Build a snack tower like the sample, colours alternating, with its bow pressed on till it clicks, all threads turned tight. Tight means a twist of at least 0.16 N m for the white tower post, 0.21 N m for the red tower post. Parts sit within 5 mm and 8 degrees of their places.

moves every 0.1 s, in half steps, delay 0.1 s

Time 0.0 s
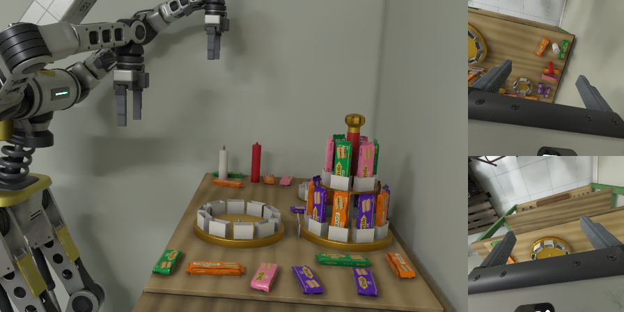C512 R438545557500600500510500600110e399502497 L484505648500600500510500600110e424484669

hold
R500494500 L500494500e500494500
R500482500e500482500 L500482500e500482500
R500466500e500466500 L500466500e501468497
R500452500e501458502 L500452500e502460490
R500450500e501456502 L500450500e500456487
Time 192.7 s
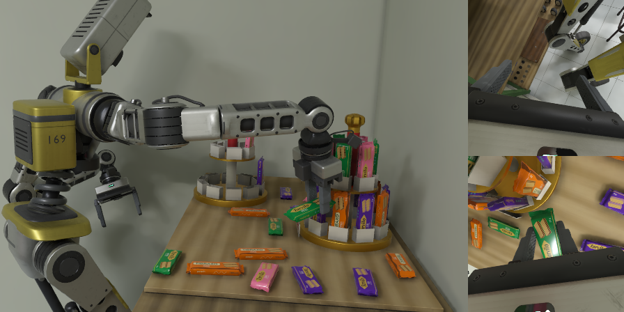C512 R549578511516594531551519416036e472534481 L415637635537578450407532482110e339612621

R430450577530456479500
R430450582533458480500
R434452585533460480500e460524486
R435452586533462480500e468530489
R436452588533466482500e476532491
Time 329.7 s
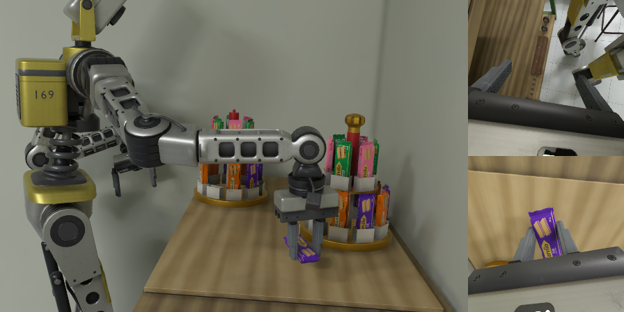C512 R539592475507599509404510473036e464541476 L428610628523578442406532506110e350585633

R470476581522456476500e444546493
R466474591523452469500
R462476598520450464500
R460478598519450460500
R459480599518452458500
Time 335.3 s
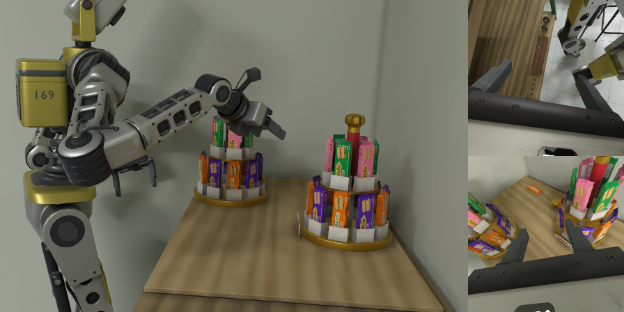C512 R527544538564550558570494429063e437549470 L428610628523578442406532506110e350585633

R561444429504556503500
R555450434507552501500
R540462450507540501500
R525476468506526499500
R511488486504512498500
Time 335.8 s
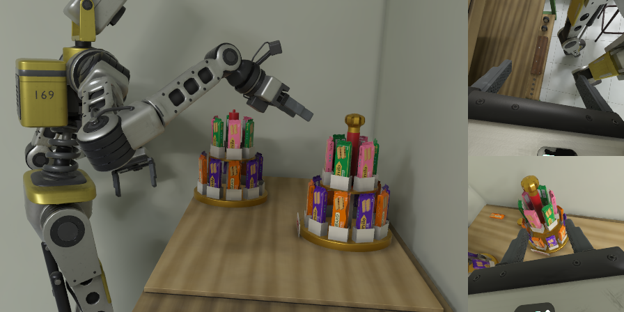C512 R541531521582550528533499406063e446541468 L428610628523578442406532506110e350585633

hold
R500500500
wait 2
B500500506
B500500516
B500500527
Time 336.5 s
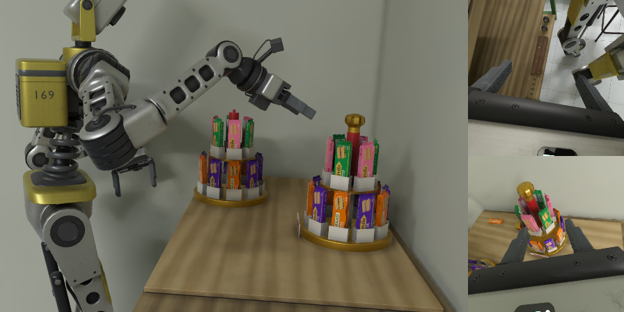C512 R542530521583550526530500405063e448540469 L428610628524578442406532505110e350585633

R501500502 B500500538
R501500502 B500500548
R501500502 B500500557
R501500502 L498500501 B500500564
R501500502 B500500570
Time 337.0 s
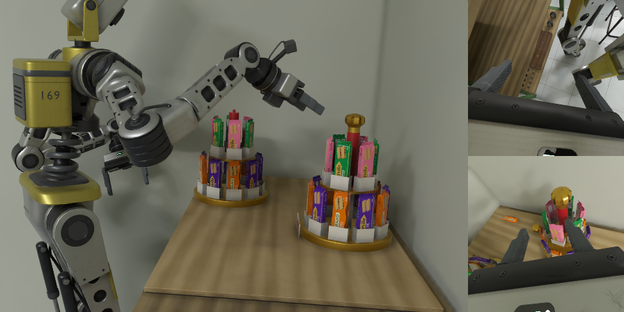C512 R550530545577550539545500411063e465540479 L420610633532578447406532490110e342585626

B500500574
B500500576
B500500577
R498500501 B500500576
B500500573
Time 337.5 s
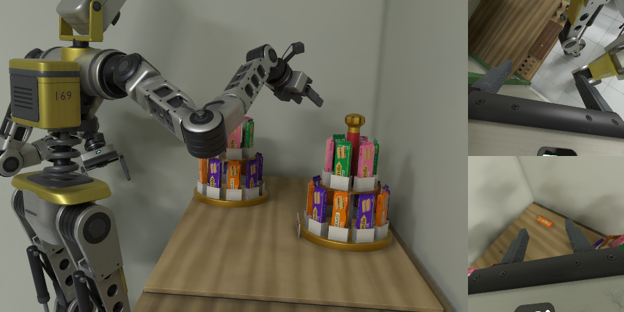C512 R553530591563550559568500427063e491540503 L404610639546578458412532464110e332585610

R500500500 B500500568
B500500563
B500500556
B500500547
R501500497 B500500536
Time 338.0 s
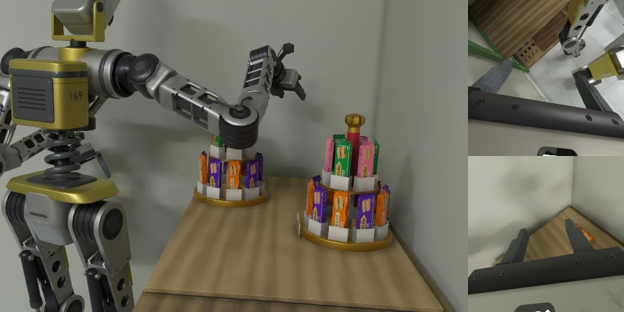C512 R545530632546550573584500447063e507540531 L389610640555578471424532443110e326585594

B500500525
R501500497 B500500515
R501500497 L503500501
hold
hold
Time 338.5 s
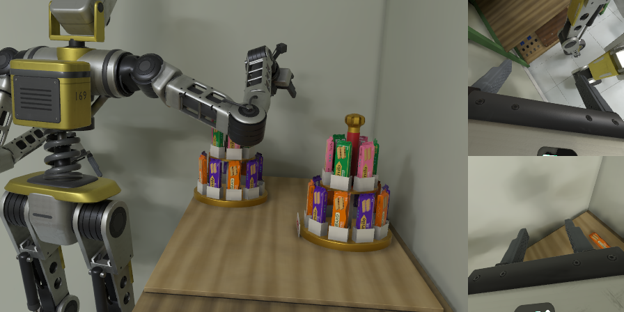C512 R541530644540550577589500454063e511540541 L384610639558578476430532437110e326585588

hold
hold
R513510505
R530524508497500499500
R555542514495500498500
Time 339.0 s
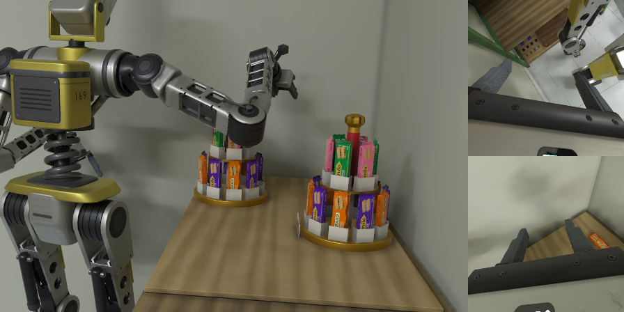C512 R543532645540550577589500454063e510540541 L384610639558578476429532437110e326585588

R577556519495500498500
R592568516495500498500
R598572511495500498500
R597574505496500497500e516472515
R594576497496500497500
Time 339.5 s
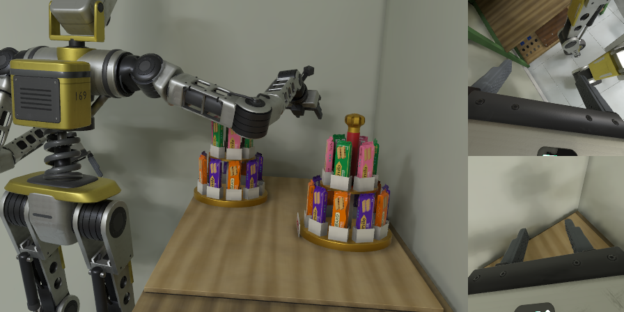C512 R566549648540553574589496454063e513537543 L384610639558578476429532437110e326585588

R588584485
R579588476502502499500
R565596465504502500500
R555600456505502502500
R538602453505502502500
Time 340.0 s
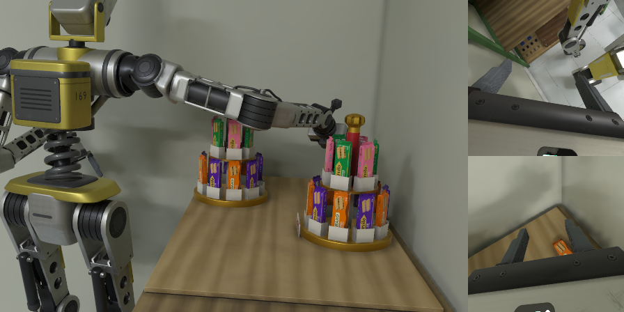C512 R587573642541553574589496454063e516533548 L384610639558578476429532437110e326585588

R523594460505500502500
R510574471505500502500
R505546482
R502522490
R501506497500500500500
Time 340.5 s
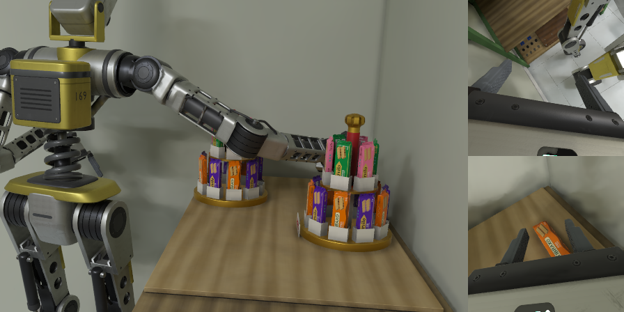C512 R591593634541550576588500453063e511550551 L384610639558578476429532437110e326585588

hold
hold
R500510500
R500524500
R500536500
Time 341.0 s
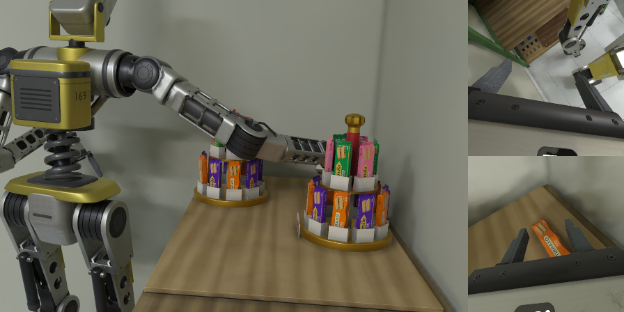C512 R591594634540550577588500453063e511551552 L384610639558578476429532437110e326585588

R500542500
R500538500
R500528500
R499516498
hold
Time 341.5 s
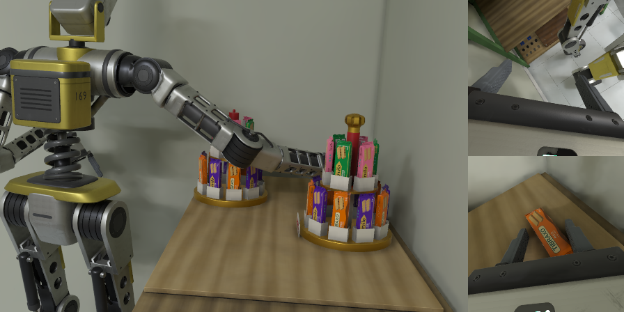C512 R591604634540550577588500453063e509557557 L384610639558578476429532437110e326585588

R500502500
hold
R500500500500498500497
hold
R498500501500500500497
hold
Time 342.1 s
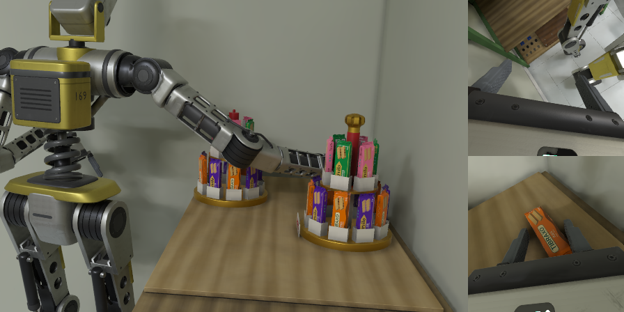C512 R591604634540550577589500454057e508558558 L384610639558578476429532437110e326585588

R500500500500500500497
hold
R500502500500500500497
R500500500
R500500500500500500497
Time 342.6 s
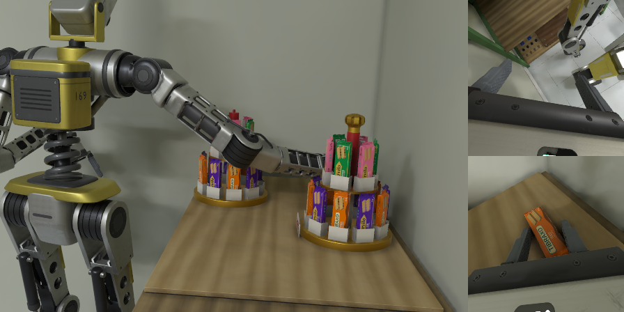C512 R591604634540550577589500454051e508558557 L384610639558578476429532437110e326585588

hold
R500500500500500500497
hold
R500502500500500500497
hold
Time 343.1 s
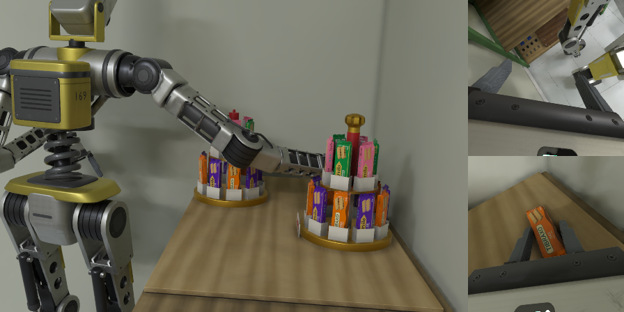C512 R591604634540550577589500454042e508558557 L384610639558578476429532437110e326585588

R500500500500500500497
hold
R500500500500500500497
hold
R500500500500500500497
